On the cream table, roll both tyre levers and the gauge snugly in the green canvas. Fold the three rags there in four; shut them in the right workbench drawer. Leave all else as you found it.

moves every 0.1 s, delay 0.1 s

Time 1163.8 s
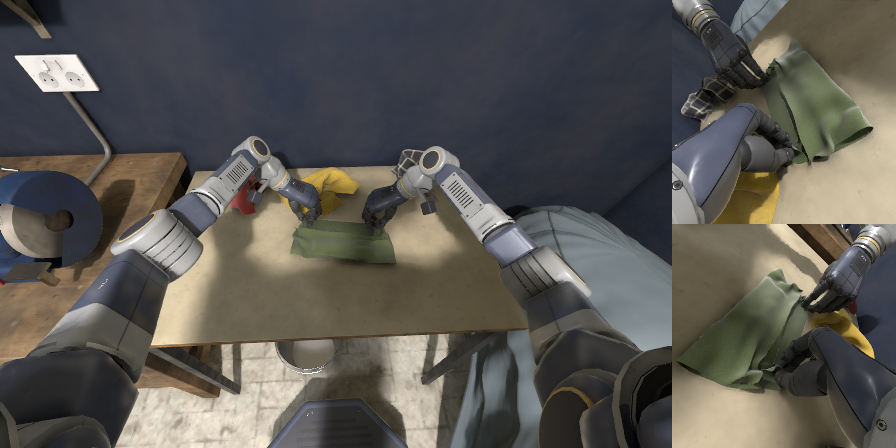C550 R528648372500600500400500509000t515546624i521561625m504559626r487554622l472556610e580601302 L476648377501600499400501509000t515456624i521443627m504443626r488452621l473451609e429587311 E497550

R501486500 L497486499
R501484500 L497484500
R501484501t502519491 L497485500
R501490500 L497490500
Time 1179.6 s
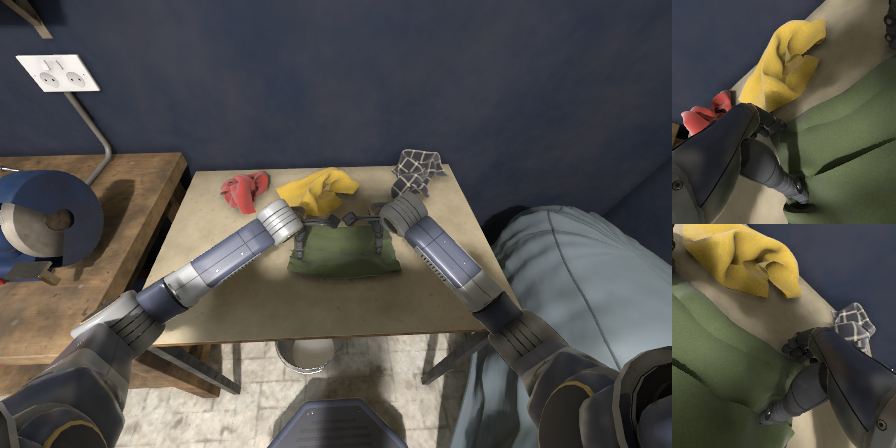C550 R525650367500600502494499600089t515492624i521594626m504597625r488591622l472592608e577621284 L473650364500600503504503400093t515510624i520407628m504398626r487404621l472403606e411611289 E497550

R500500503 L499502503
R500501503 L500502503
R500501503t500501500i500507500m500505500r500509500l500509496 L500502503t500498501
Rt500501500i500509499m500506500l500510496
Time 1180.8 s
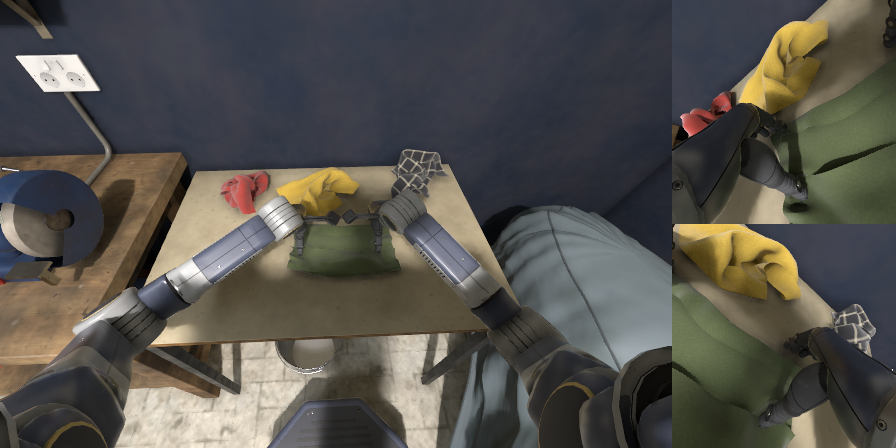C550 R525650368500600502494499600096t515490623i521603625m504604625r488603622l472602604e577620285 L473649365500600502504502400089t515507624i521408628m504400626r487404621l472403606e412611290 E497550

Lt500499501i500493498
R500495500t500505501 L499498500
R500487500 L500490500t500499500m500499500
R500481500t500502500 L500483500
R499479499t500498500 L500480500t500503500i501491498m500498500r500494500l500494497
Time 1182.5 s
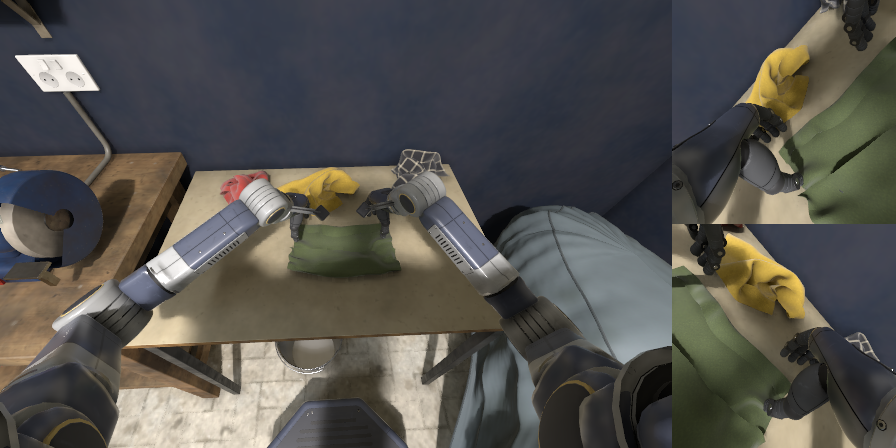C550 R525641369500600502464498593056t515510624i521581625m504581625r488584622l472584610e583615287 L473642367500600502474502404056t515487624i521417625m504417625r487419621l473415610e406605291 E497550

R500498501500483500500t500504500i500495500m500495500r500495500l500497500 L501498501500517500500t500498500i500502500m500501500r500502500l500504499
R501499501500483500500t500502500i500496500m500497500r500495500l500499500 L500499501500517500500t501491499i500505500m500502500r500503500l500504500
R501499501500483500500t500502500l500499500 L500499502500517500500t500501500i500501500e495490504
R501498501500483500500t500505500i500497500 L501498502499517500500t501493499i500505500m500505500
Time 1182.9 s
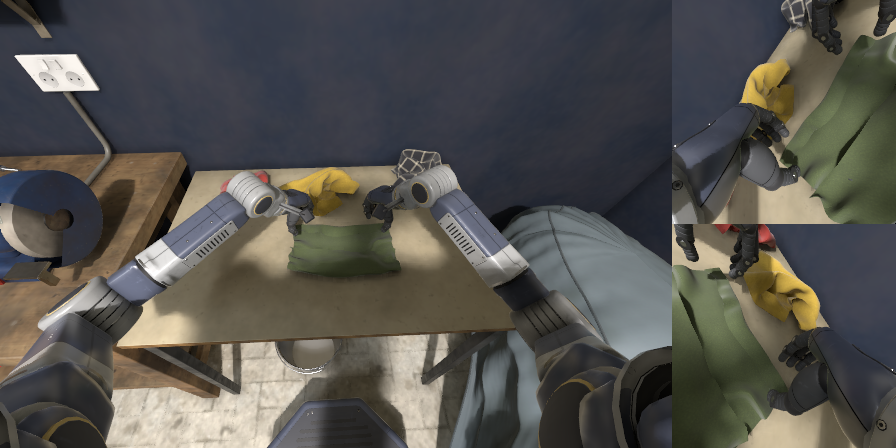C550 R526641370500600502438499579041t515518624i521574625m504574625r488574622l472576609e585612289 L474641368500600502447502415039t515478624i521425625m504423625r487425621l473423609e404602291 E497550

R501498500500483500500t500502500i500499500m500499500 L501498502499517500500t500502500i500501500
R500499500500483500500t500505499i500497499m500498499 L501499502500517500500t500494500i500503500m500501500
R500499501499483500500t500499500i500501500m500499500 L500499502500517500500t499503500i500499500m500501500
R501499501499483500500t500499500 L500498502500517500500
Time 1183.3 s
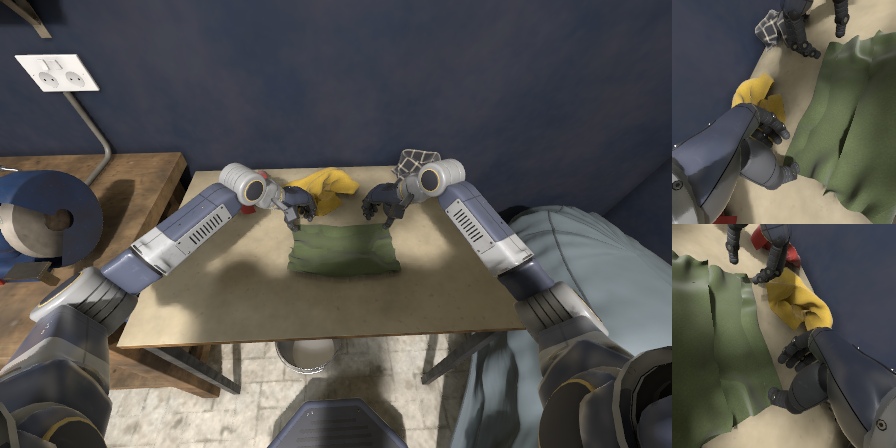C550 R526641371500600502422499563035t515522624i521571625m504573625r488574622l472576609e586608292 L474641369500600501429501430034t515476624i521428625m504426625r487426621l473424609e404599294 E497550

R501498501500483500500e499489511 L500498502500517500500t500504500i500499500
R501499500500483500500m500501500 L501498501500517500500
R500499500500483500500 L501498501500517500500
R500499500500483500500 L501499502500517500500
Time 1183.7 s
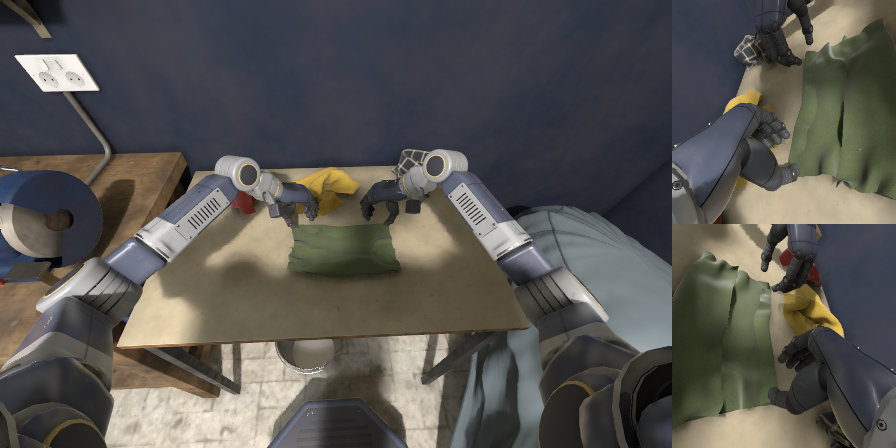C550 R526641371500600501409499541037t515521624i521573625m504573625r488574622l472576609e585604296 L474640370500600501413500450038t515480624i521427625m504427625r487426621l473424609e407597297 E497550

R501498501500483500500 L500499502500517500500
R501498501499483500500 L500499502500517500500
R500499500499483500500 L500498502500517500500e513489513
R500498501500483500500 L501498502500517500500
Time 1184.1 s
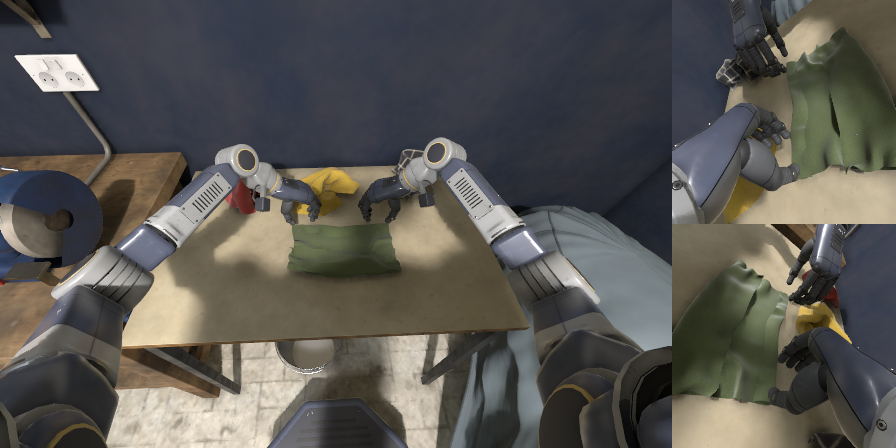C550 R527640372499600500401499512038t515521624i521573625m504574625r488574622l472576609e581600302 L475640372500600500403500478038t515480624i521427625m504427625r487426621l473424609e411594301 E497550

R501498501500483500500 L501498502500517501500
R501499500500488500500 L501499500500512500500
R500499499500495500500 L500499499500505500500
hold
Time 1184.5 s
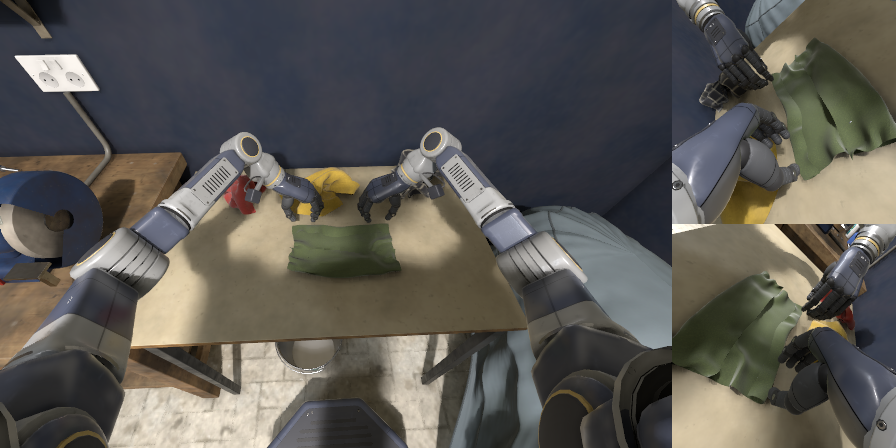C550 R527640373499600500400499495038t515521624i521573625m504574625r488574622l472576609e578596306 L475640373500600500400500495038t515480624i521427625m504427625r487426621l473424609e416591305 E497550

hold
Rt500499500i500501500m500501500r500501500l500501500
R504500499500500505500t500497500i500503500m500503500r500503500l500503500
R507501499499500511500
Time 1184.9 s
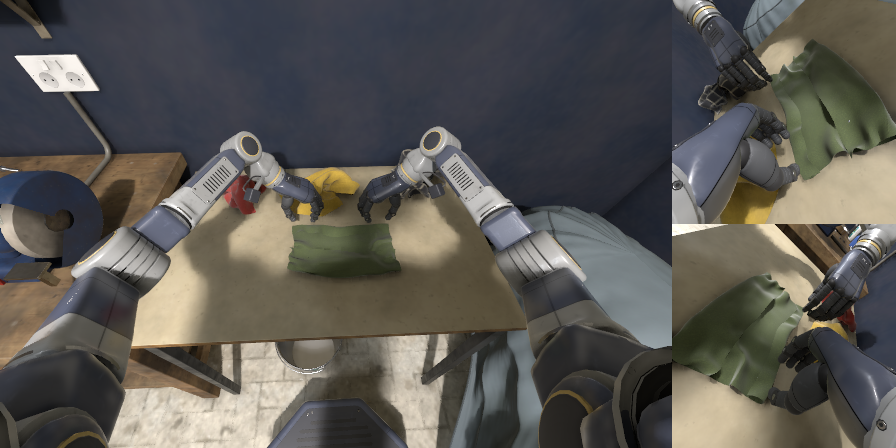C550 R527640373497600500400497495040t515520624i521574625m504575625r488575622l472577609e578597306 L475640373500600500400500495038t515480624i521427625m504427625r487426621l473424609e416591305 E497550

R509501499499500513500
R509501500499500513500
R508501500499500513500 L500499499
R507501499499500513500
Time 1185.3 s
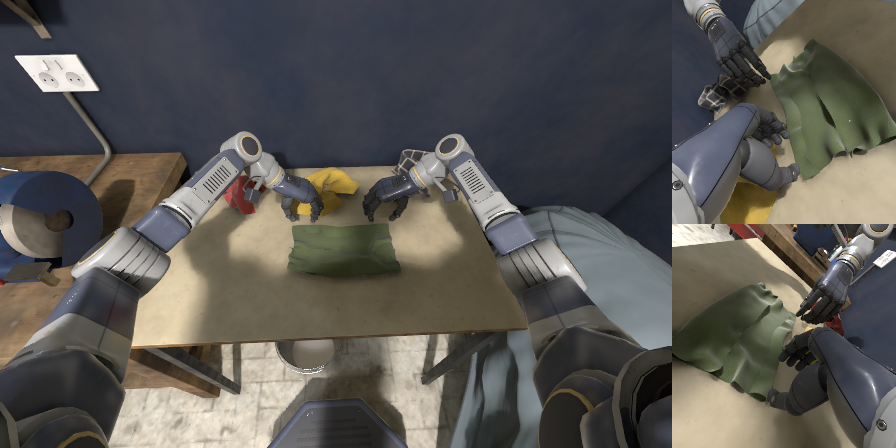C550 R530641373477597499403477495043t515518624i521576625m504577625r488576622l472579609e578600304 L475640373500600500400500495038t515480624i521427625m504427625r487426621l473424609e416591305 E497550

R508501499499500513500
R508501499500500513500
R507501499500500512500
R508502499499500512500
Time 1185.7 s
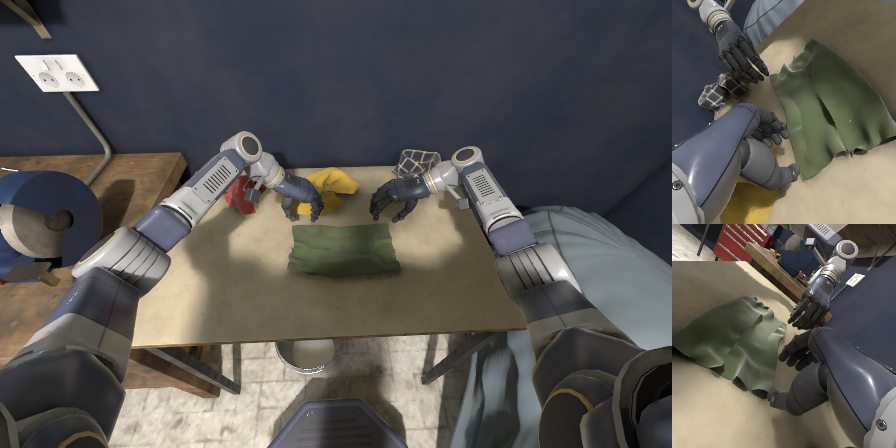C550 R533641373460592498408460495043t515518624i521576625m504577625r488577622l472579609e577601304 L475640373500600500400500495038t515480624i521427625m504427625r487426621l473424609e416591305 E497550

R508502499499500513500
R508501499499500513500
R506500498499500511500
R503499497500500507500
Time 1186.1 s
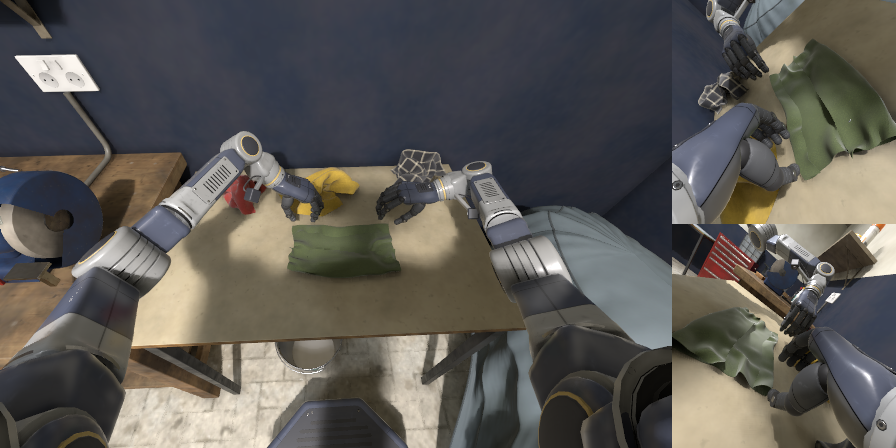C550 R536642373443582497418443496043t515518624i521576625m504577625r488577622l472579609e573595309 L475640373500600500400500495038t515480624i521427625m504427625r487426621l473424609e416591305 E497550

R500499497
hold
hold
hold
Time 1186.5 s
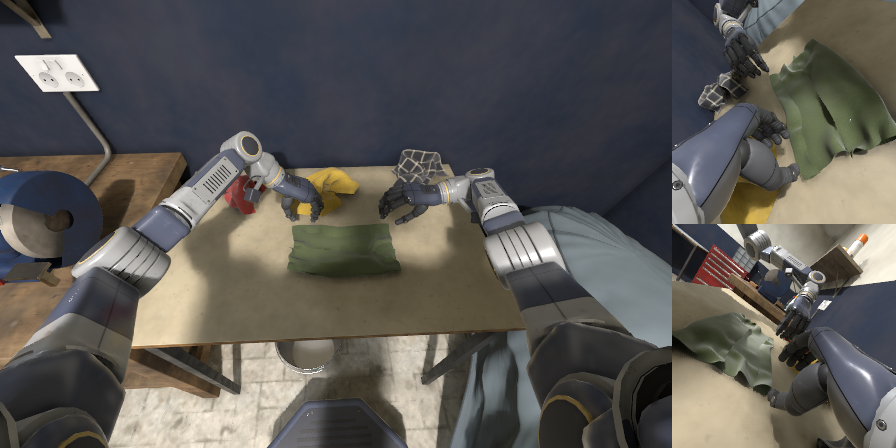C550 R536642373440580497420440496043t515518624i521576625m504577625r488577622l472579609e572594310 L475640373500600500400500495038t515480624i521427625m504427625r487426621l473424609e416591305 E497550

hold
R499501498499505500500
R498502498499510500500
R498503497500512500500e520533469
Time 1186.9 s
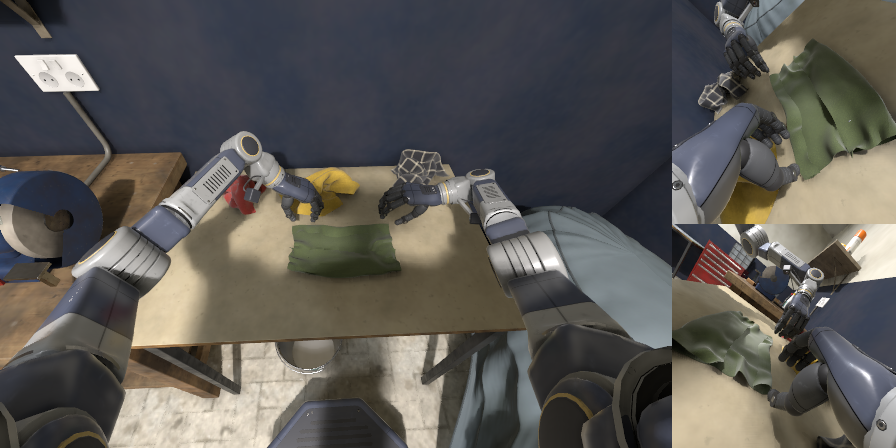C550 R536643374440580502420440504043t515518624i521576625m504577625r488577622l472579609e576602303 L475640373500600500400500495038t515480624i521427625m504427625r487426621l473424609e416591305 E497550

R497502498501513501500
R496503498500513501500
R496503499500513501500
R497503499500512501500
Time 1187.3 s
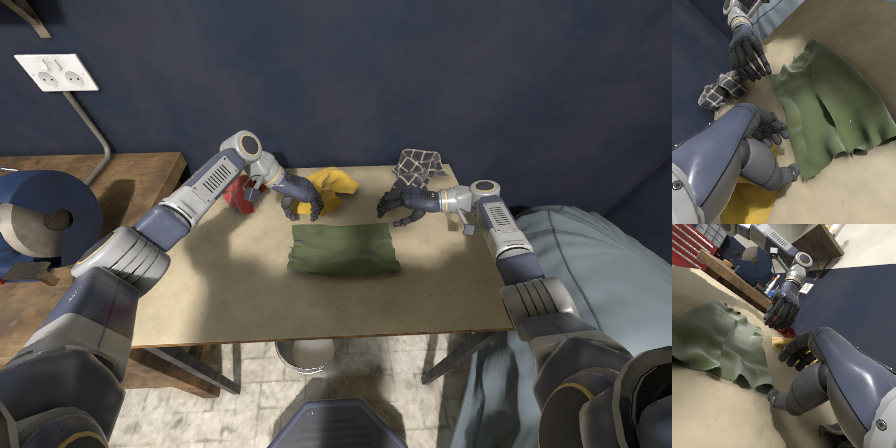C550 R535644374441580513422439517043t515518624i521576625m504577625r488577622l472579609e580613291 L475640373500600500400500495038t515480624i521427625m504427625r487426621l473424609e416591305 E497550

R497502500500512501500
R496501499501509500500
R494500498
R492500499500500500500
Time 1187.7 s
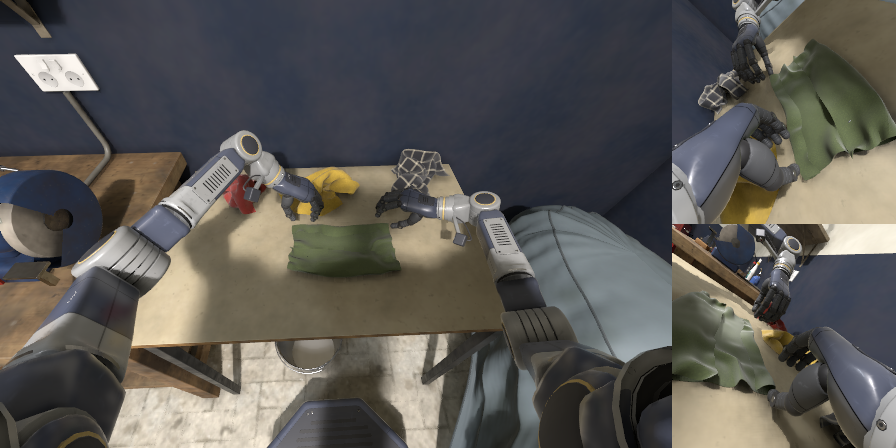C550 R533644374442579520425439526043t515518624i521576625m504577625r488577622l472579609e580618285 L475640373500600500400500495038t515480624i521427625m504427625r487426621l473424609e416591305 E497550

R492500499
R493499499
R493499498
R493499498
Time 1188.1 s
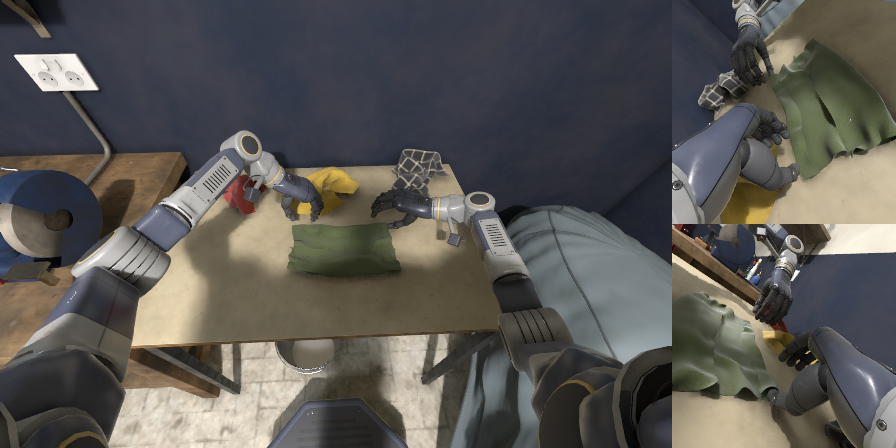C550 R530645374442579520425439526043t515518624i521576625m504577625r488577622l472579609e579619285 L475640373500600500400500495038t515480624i521427625m504427625r487426621l473424609e416591305 E497550

R493499499
R493500499
R493500499
R495499499
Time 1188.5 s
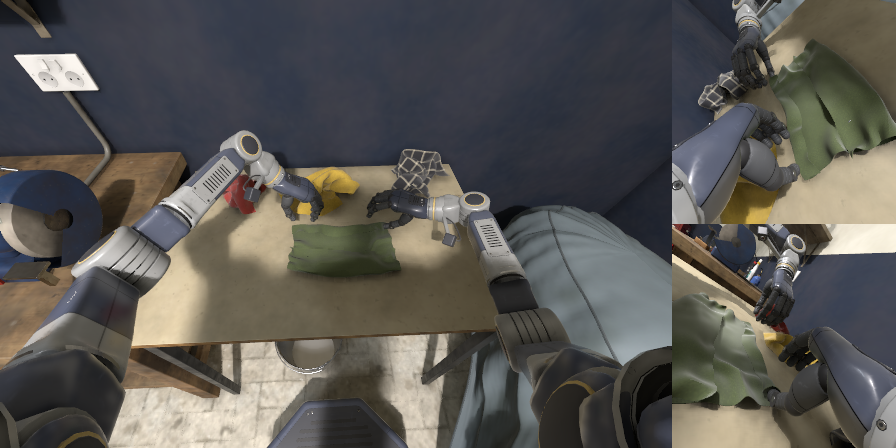C550 R527645374442579520425439526043t515518624i521576625m504577625r488577622l472579609e578619285 L475640373500600500400500495038t515480624i521427625m504427625r487426621l473424609e416591305 E497550

hold
R499499498
hold
hold
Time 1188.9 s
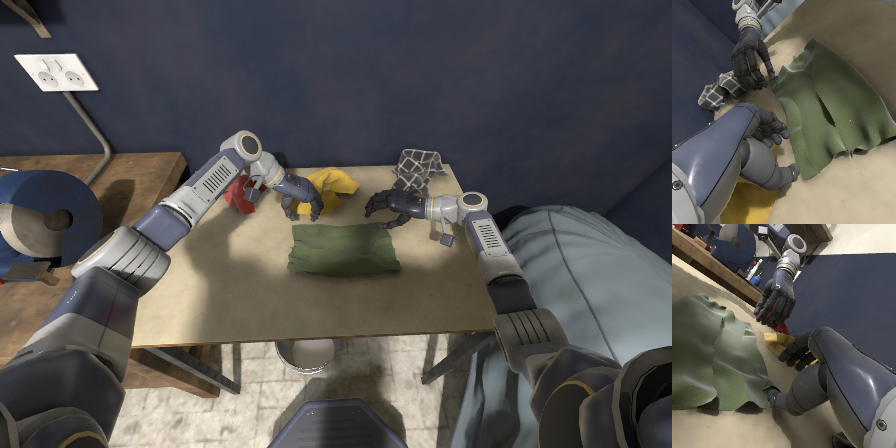C550 R527645374442579520425439526043t515518624i521576625m504577625r488577622l472579609e578620285 L475640373500600500400500495038t515480624i521427625m504427625r487426621l473424609e416591305 E497550

R501500499500500499500t500503500i500497500m500498500r500497500l500497500
R501501499t500505500i500495500m500495500r500495500l500494500
R501501498500500498500i500495500r500495500
R501501498499500497500t500504500i500495500m500495500r500494500l500494500
R502501498t500503500i500495500m500495500r500494500l500495500
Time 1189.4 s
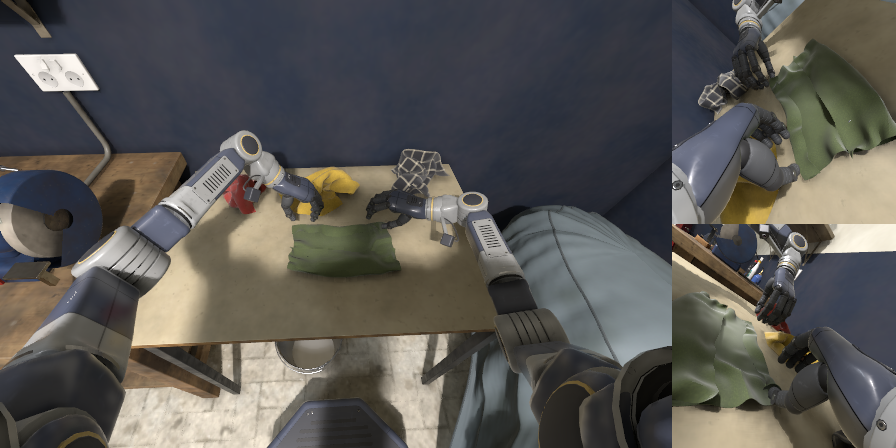C550 R527645374444581519424441527034t515522624i521571625m504572625r488572622l472573609e578619284 L475640373500600500400500495038t515480624i521427625m504427625r487426621l473424609e416591305 E497550

R502501499500500498500t500503500i500495500m500495500r500494500l500495500
R502501499500500498500t500503500i500495500m500495500r500494500l500495500
R501501498499500498500t500503500i500495500m500495500r500494500l500495500
R501501498499500498500t500503500i500495500m500495500r500494500l501495500
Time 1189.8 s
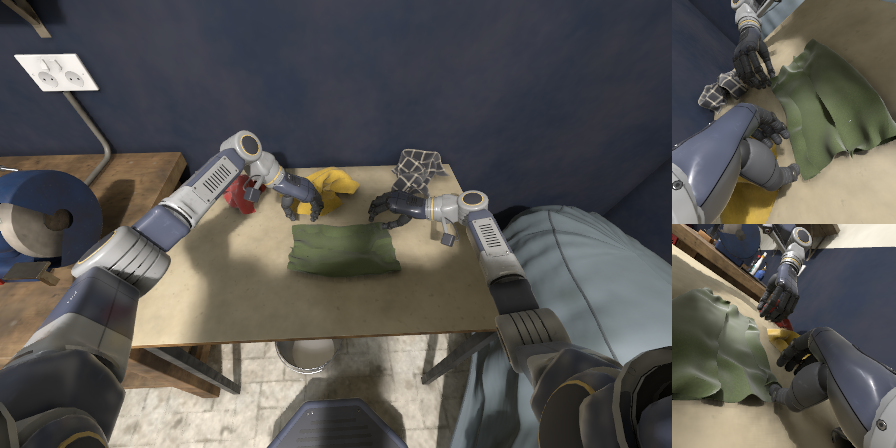C550 R528646374446582519422443527025t515526624i521565626m504566625r488564622l472567609e578619284 L475640373500600500400500495038t515480624i521427625m504427625r487426621l473424609e416591305 E497550

R502501498499500497500t500504500i500494500m500495500r500494500l501495500
Rt500504500i500494500m500495500r500494500l500495500
R501501499500500498500t500504500i500494500m500495500r500494500l500495500
R501501499500500498500t500504500i500494500m500495500r500494500l500495500
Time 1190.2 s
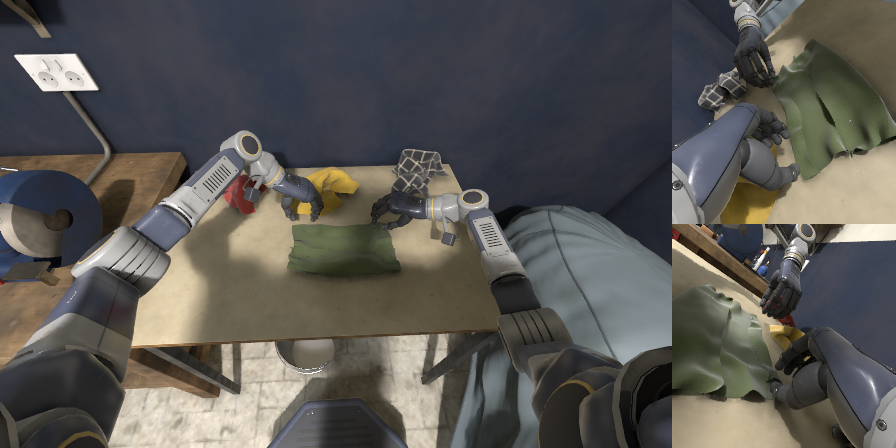C550 R529647374449584517421446528014t515530624i521558626m504560625r488557622l472561609e579619285 L475640373500600500400500495038t515480624i521427625m504427625r487426621l473424609e416591305 E497550

R502501498500500498500t499504500i500494500m500495500r500494500l500495500
R502501498499500497500t499504500i500494499m500495500r500494499l500495500
R501501499t499504500i500493499m500495500r500495499l500495500e504495503
R500500499500500499500t500504501m500495500l500495500
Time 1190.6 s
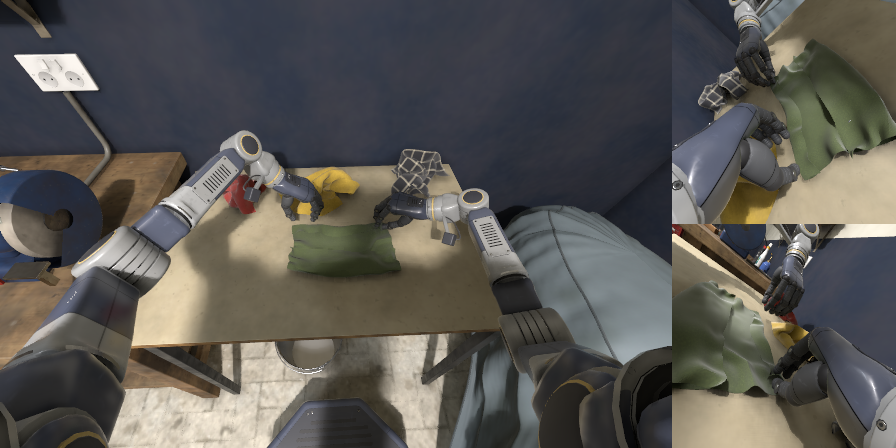C550 R530648373452586516418450528001t515536624i521550625m504553626r488548621l472554609e580618285 L475640373500600500400500495038t515480624i521427625m504427625r487426621l473424609e416591305 E497550

Rt500504500m500494499l500495500
Rt500506500m500494499
Rt500508500m500495499
Rt500507498i499496499m500497499
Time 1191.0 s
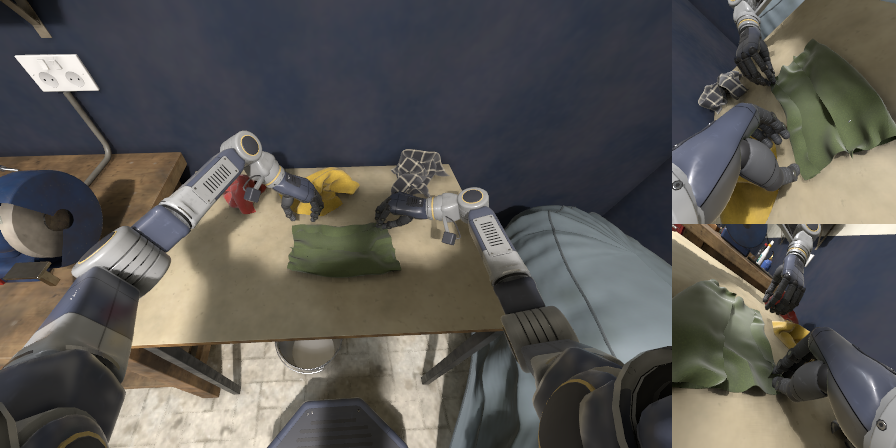C550 R530648373453586517418450528000t515537626i522551626m504551627r488547621l472549609e580618285 L475640373500600500400500495038t515480624i521427625m504427625r487426621l473424609e416591305 E497550

Rt501516494i499490496m501493496
Rt502524490i498484494m501490495
Rt503526489i498485493
Ri498487494
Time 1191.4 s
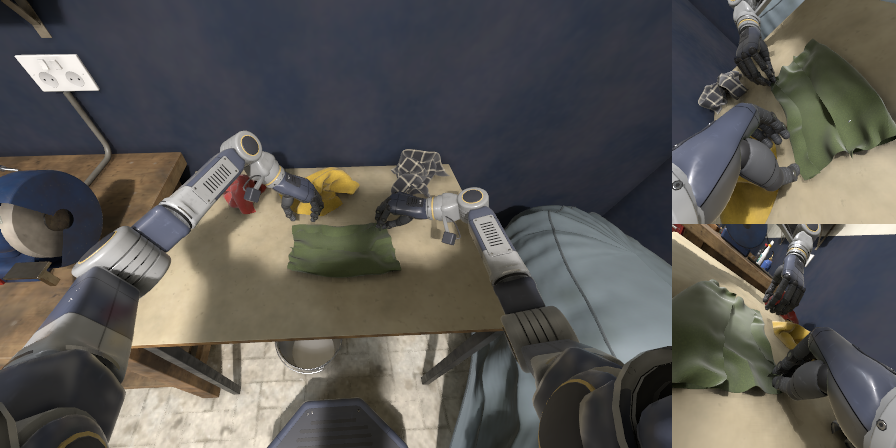C550 R530648373453586517418450528000t515538625i522549625m503550627r488547621l472549609e580618285 L475640373500600500400500495038t515480624i521427625m504427625r487426621l473424609e416591305 E497550

Ri497486494
Rt503525490
Ri494490496
R500496500
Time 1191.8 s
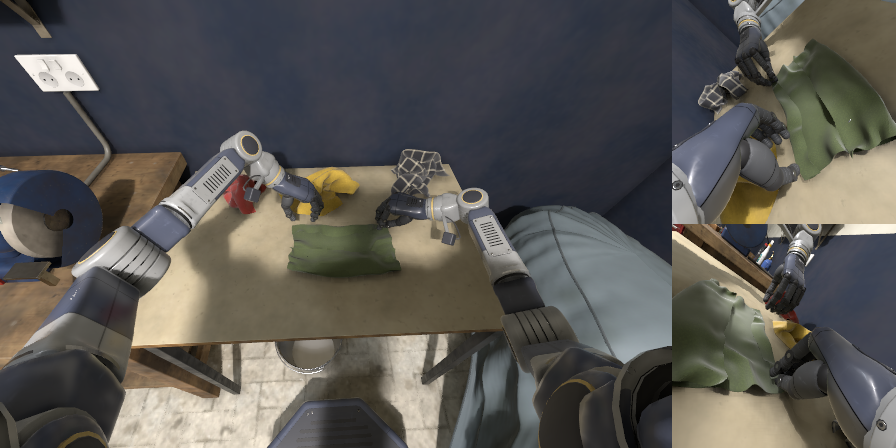C550 R530648373453586517418450528000t513541624i524546624m503550627r488547621l472549609e580618284 L475640373500600500400500495038t515480624i521427625m504427625r487426621l473424609e416591305 E497550

R501494502
R502493502i498489495
R502493502
R502493502
